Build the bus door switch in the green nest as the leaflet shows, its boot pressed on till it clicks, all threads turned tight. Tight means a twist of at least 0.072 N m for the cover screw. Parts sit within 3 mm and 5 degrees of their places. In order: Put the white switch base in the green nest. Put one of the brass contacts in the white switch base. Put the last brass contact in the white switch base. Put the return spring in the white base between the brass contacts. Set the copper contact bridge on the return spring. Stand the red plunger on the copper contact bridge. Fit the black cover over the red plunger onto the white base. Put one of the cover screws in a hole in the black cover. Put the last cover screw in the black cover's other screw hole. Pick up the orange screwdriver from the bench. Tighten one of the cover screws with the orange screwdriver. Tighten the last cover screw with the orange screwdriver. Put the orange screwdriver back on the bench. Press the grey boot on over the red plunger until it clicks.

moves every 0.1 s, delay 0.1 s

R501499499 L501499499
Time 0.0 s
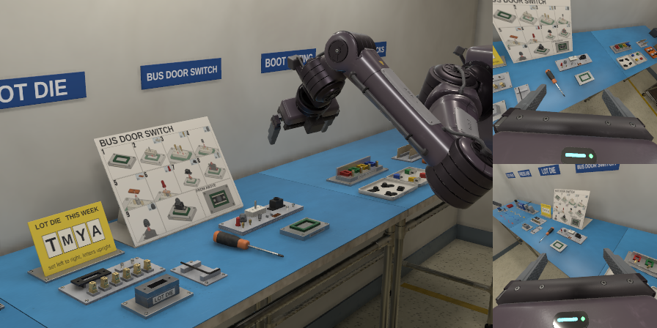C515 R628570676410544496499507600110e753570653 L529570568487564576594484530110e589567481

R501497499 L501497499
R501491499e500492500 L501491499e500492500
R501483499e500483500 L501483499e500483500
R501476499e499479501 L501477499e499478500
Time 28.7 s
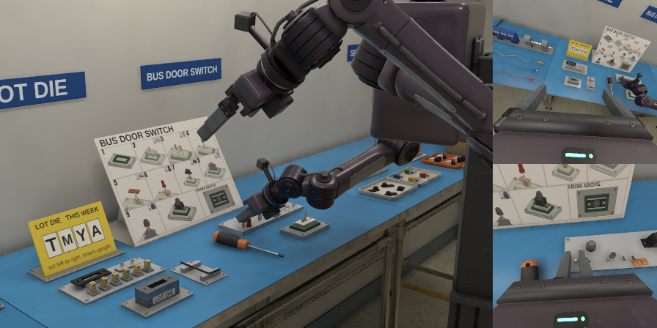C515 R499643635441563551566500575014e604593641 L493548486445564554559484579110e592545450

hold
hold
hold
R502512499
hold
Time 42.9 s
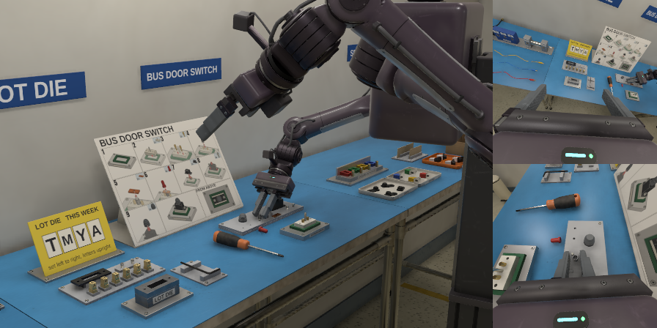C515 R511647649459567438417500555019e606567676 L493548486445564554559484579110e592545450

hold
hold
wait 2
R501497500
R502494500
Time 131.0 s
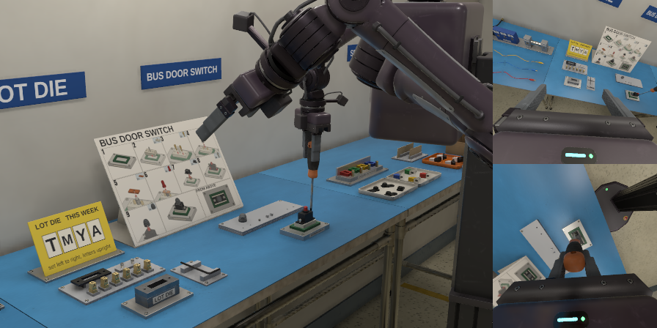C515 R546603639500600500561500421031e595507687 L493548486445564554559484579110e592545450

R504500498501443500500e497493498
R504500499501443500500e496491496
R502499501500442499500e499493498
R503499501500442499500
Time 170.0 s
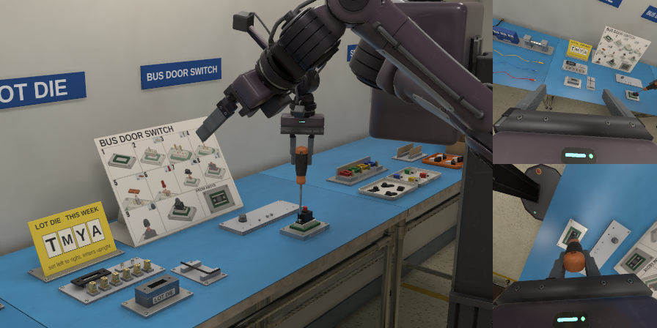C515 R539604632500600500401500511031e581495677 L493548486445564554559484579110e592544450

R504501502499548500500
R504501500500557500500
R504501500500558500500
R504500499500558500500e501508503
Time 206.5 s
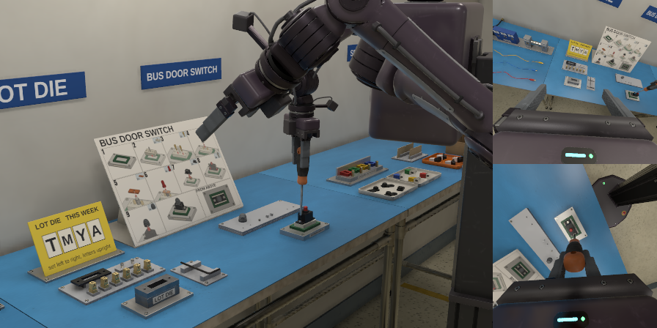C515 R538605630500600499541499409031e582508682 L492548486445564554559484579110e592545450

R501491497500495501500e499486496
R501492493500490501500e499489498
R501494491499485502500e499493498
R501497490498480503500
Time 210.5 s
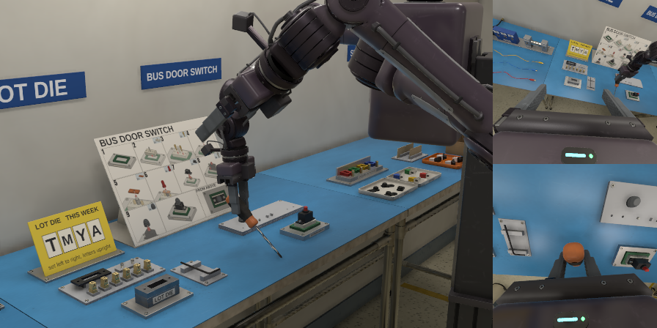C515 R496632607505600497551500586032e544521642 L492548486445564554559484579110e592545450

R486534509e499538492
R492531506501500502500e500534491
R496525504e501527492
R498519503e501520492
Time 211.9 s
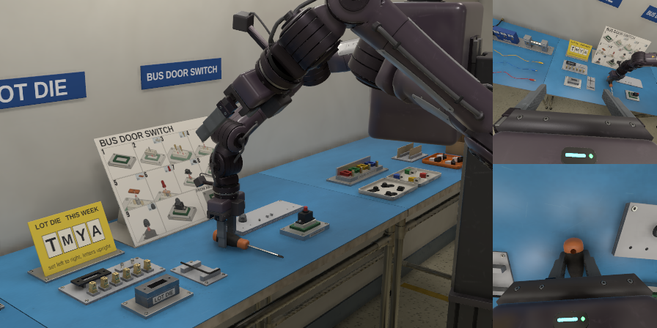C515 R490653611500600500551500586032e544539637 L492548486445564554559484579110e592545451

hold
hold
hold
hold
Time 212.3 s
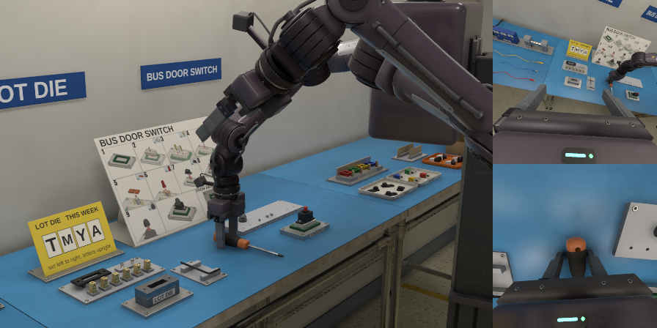C515 R490653611500600500551500586047e544539638 L492548486445564554559484579110e592545451

hold
R502497501
R502492501
R501485500
R501481501501499500497
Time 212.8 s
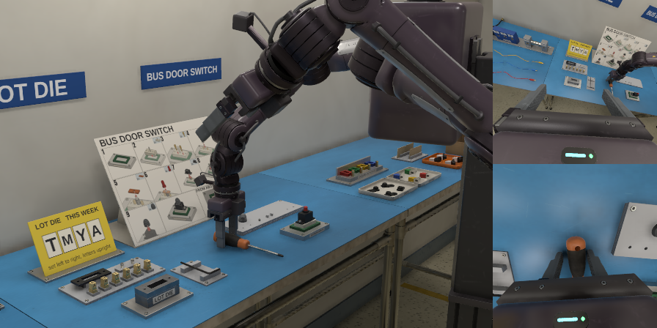C515 R490650611500600500551500586047e544536639 L492548486445564554559484579110e592545451

R503482506502496502500
R504484511503493506500
R505489515504490508500
R505492518504488510500e509491524
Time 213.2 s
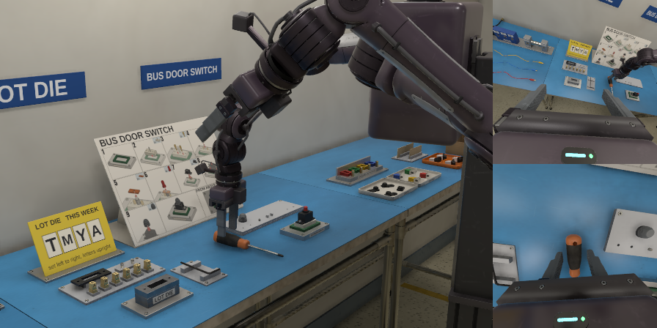C515 R490643614494600504545500589044e546530646 L492548486445564554559484579110e592545451

R505494519504487511497e514496529
R505494520504487511500e516498529
R505495519503487512497e518497529
R505495518502487512500e520496529
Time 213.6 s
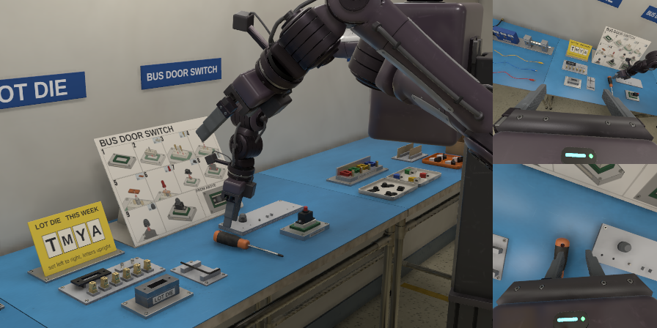C515 R492641622476597507526499596038e553528659 L493548486445564554559484579110e592545450

R505495518502487512497e523500529
R505495517501486512500e527503530
R506497517501486512497e530505530
R505497518500487512500e532507527
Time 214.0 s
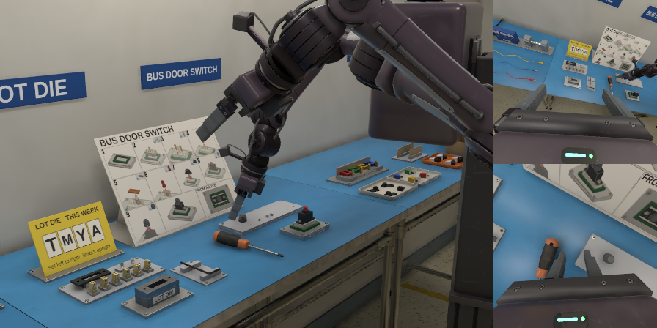C515 R494639629458591503506500600032e565528672 L493548486445564554559484579110e592545450

R505497517499487512500e535508526
R505496516499486513500e537509524
R506497516498486513500e537512520
R506498516497487512500e537513517
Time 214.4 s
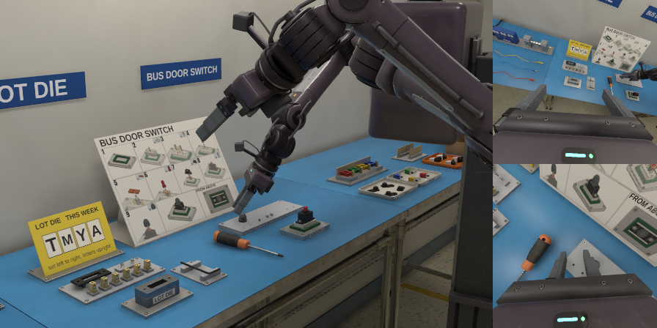C515 R495638637443582492486500599032e581532683 L493548486445564554559484579110e592545450

R506498515497487511500e532512512
R505499514497488511500e527513508
R505500512497490510500e522513505
R505503510498492508500e518512503
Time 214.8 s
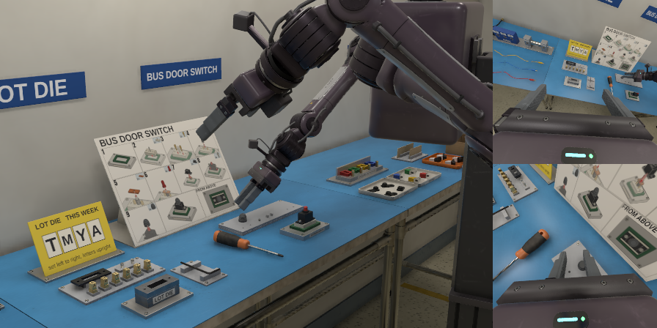C515 R498637643433571477468500595032e594537687 L493548486445564554559484579110e592545450

R503504507498493506500e511510501
R503507505498495504500
R502507503
R502506500
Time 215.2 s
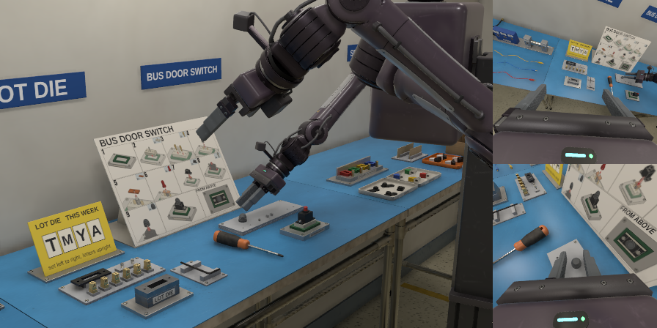C515 R499640646430565469459500591032e597541687 L493548486445564554559484579110e592545450

R500503500
R501502500
hold
hold
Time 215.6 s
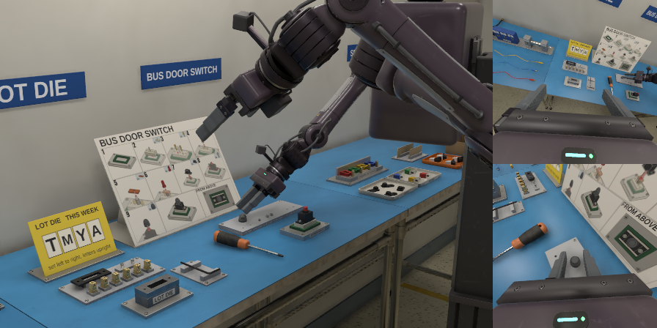C515 R499642646430564469460500591032e596542687 L493548486445564554559484579110e592545450

hold
R501500500
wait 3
R501502499
R501504499
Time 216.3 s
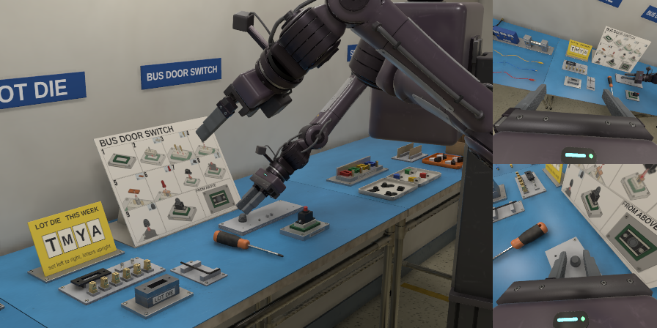C515 R499642646430564469460500591032e596542686 L493548486445564554559484579110e592545450

R500506499
R500506499
R500506499
R501505500
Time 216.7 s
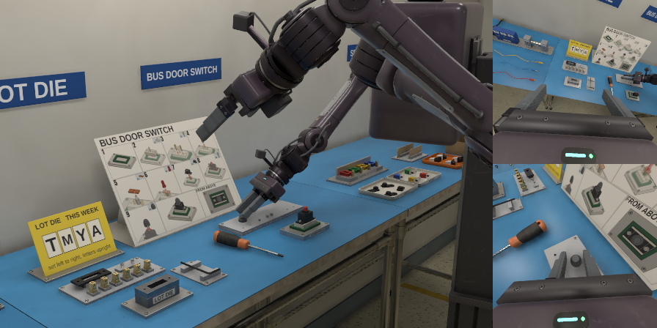C515 R498645645430564469460500591032e595544685 L493548486445564554559484579110e592545450

hold
R501501500
R501500500500500500497
hold
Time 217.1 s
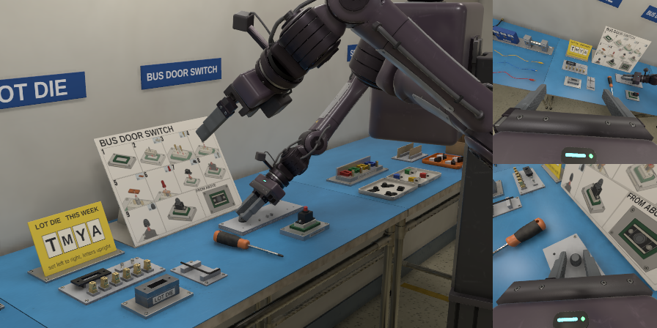C515 R498646646430564469460500591032e594545685 L493548486445564554559484579110e592545450

hold
hold
R501500500500500500497
hold
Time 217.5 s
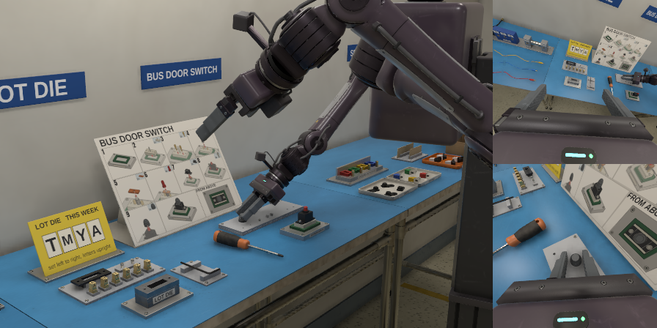C515 R498646646430565469460500591026e594545685 L493548486445564554559484579110e592545450

R501499500500500501497
hold
R502499500500500500497
hold
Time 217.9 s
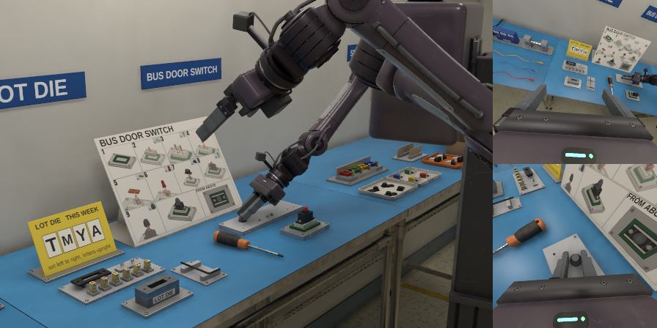C515 R498646645430564469460500591020e594545685 L493548486445564554559484579110e592545450

R501500501500500500497
hold
R501500500500500500497
hold
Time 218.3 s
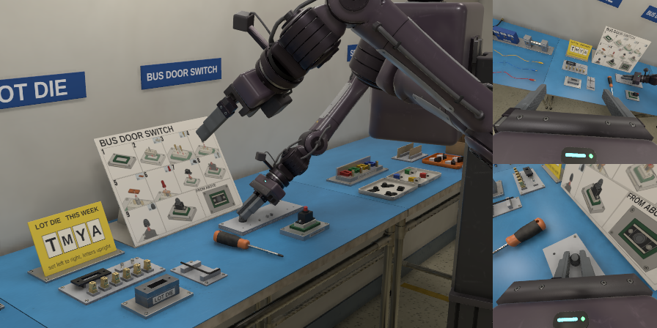C515 R498646646430564469460500591018e594545685 L493548486445564554559484579110e592545450

R501500500500500500497
hold
R501499500500500500497
R501499500500500500492
R501496500500500500492
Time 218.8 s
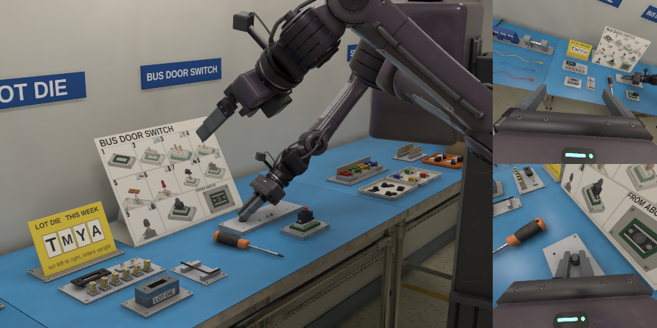C515 R498646646430564469460500591016e594545685 L493548486445564554559484579110e592545450

R503492499500499500493
R509488498500498500493
R518486496500497500493
R526483493500496501500e526491508
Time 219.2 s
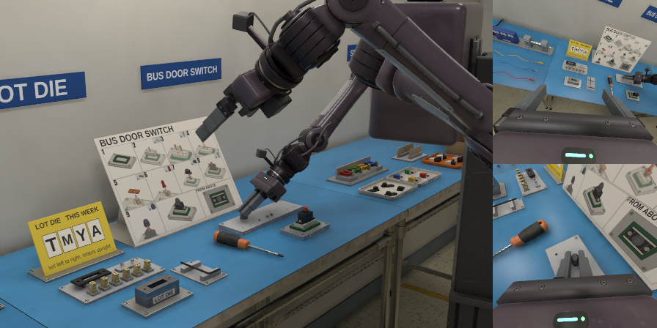C515 R501643645431565468458500591013e598541687 L492548486445564554559484579110e592545450

R534481492500495501500e533490508
R541479490500493500500e536487507
R546478488500492500500e543487505
R547480487499492500500e544488502
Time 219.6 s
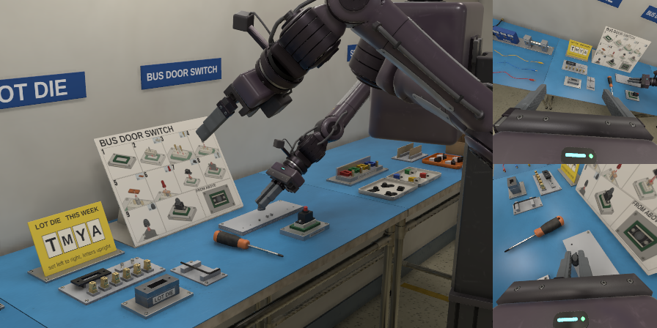C515 R516634641434564462450499587013e615536690 L493548486445564554559484579110e592545450

R545482488499492500500
R540486489500492500500
R535491490500493500500
R527498493500495500500
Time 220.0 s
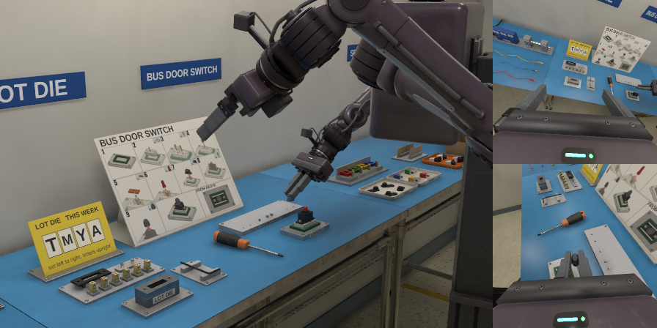C515 R535627636438564455441499580013e631531689 L493548486445564554559484579110e592545450

R519505495500497500500
R510507497
R504507499500499500500
R501505500
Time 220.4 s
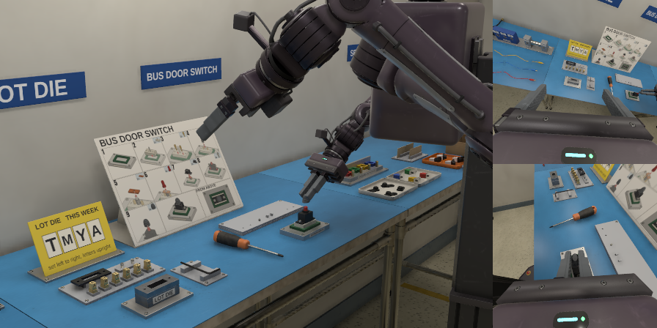C515 R542629634440564452437499578013e633531688 L493548487445564554559484579110e592544450

R500503500
R501501500500500500493
R501499500500500500492
R501499500500500500492
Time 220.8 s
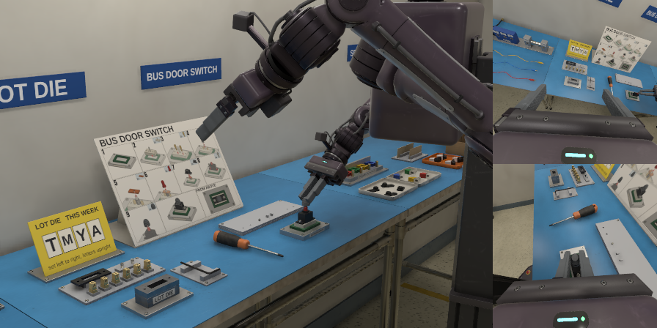C515 R541630634440564452437500578017e633532688 L493548487445564554559484579110e592545450

R501499500500500500491
R501500500500500500491
hold
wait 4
R502501499497500504500
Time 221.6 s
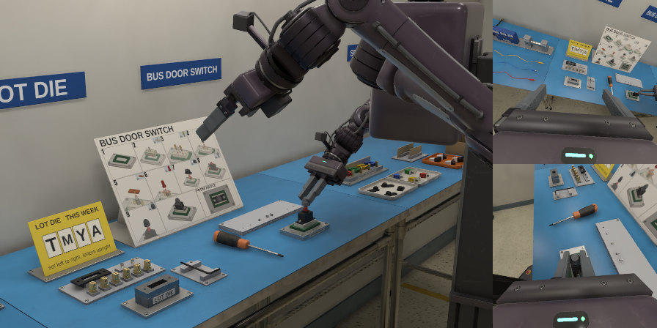C515 R541630634440564452437500578019e633532688 L493548487445564554559484579110e592545450

R502503499493499507500
R502505500492499509500
R502505500493500509500
R502505500496500505500
